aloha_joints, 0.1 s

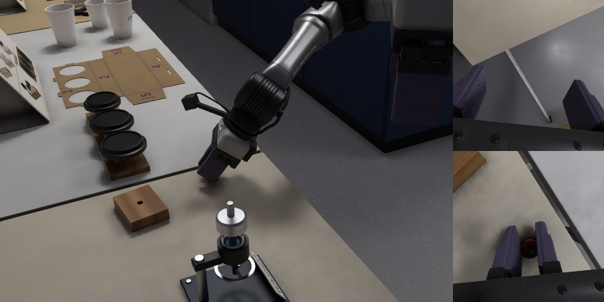R joints 69 69 -87 104 -137 60 73, 557 -454 26, 54 -23 -81, -39 -92 0, 20. L joints 112 15 -83 88 -69 101 41, 487 0 363, 1 -3 -100, -57 -82 2, 94. Torso joints 314. Camera 818 389 591, -29 -81 -52, -93 37 -6
[1.952, 0.268, -1.451, 1.532, -1.206, 1.766, 0.716, 1.00, 1.199, 1.207, -1.520, 1.810, -2.390, 1.047, 1.270, 0.21, 0.314]

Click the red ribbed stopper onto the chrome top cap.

[1.952, 0.268, -1.451, 1.532, -1.206, 1.766, 0.716, 1.00, 1.226, 1.211, -1.501, 1.837, -2.362, 1.093, 1.256, 0.00, 0.314]
